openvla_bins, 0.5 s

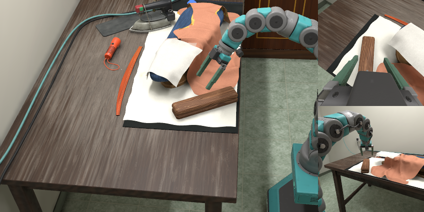R 177 -103 1792, -49 76 43, -34 -62 71, 79. Camera 2047, -7 -74 -67

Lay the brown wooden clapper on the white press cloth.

132 160 136 128 127 127 253
